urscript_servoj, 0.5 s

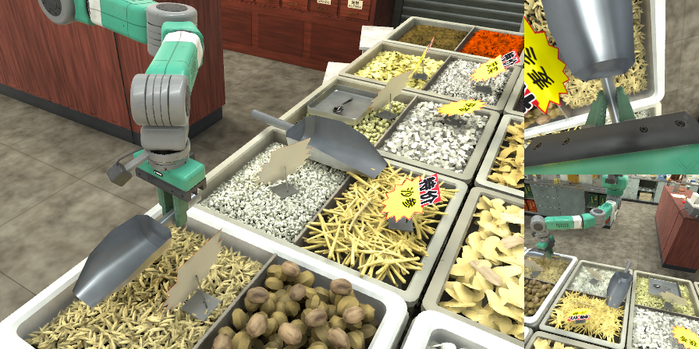R joints 1 87 85 57 -87 -96 34, 558 -300 91, -7 4 -100, -100 3 7, 18. Torso joints 10. Base. Camera 1013 -739 596, -44 70 -57, 85 53 0
servoj([0.0099, 1.5124, 1.4880, 0.9892, -1.5103, -1.6807, 0.6001])
rq_move(212)
set_torso([0.010])
set_base([0.000, 0.000, 0.0000])

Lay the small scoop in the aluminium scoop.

servoj([-0.0987, 1.6170, 1.4454, 1.0992, -1.5768, -1.7604, 0.4563])
rq_move(255)
set_torso([0.012])
